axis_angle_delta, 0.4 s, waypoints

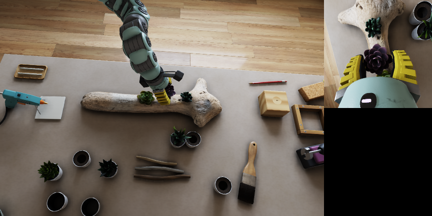R 314 425 111, -28 30 -91, 72 69 0, 57. Camera 613 692 812, -31 -29 -90, -74 67 4

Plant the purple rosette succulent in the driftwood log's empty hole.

position: 0.0 0.0 -0.9; gripper: 5.3
